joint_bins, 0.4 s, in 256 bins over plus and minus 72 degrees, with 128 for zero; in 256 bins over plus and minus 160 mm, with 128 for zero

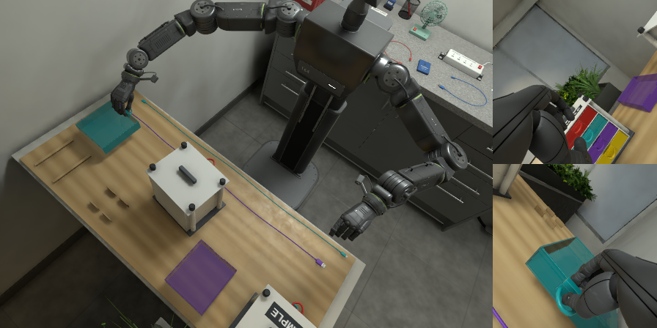R joints 71 63 -88 53 128 -31 -48, 624 -511 87, 21 5 -98, 95 21 21, 3, tips 15 34 103, 18 50 106, 3 48 105, -10 46 102, -23 44 91. L joints 41 69 -33 107 55 -39 15, 604 331 257, 51 -3 -86, -81 31 -50, 15, tips 14 -20 90, 14 -59 92, 5 -36 62, -8 -34 55, -18 -33 50. Torso joints 799. Base. Camera 1008 206 1010, -47 -22 -85, -60 79 14

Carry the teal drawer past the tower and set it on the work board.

132 128 122 128 132 129 126 0 128 128 128 128 128 128 128 128 128 128 128 128 128 128 128 128 128 128 128 128 128 128 48 128 128 128 128 128 128 128 128 128 128 128 128 128 128 128 128 128 128 128
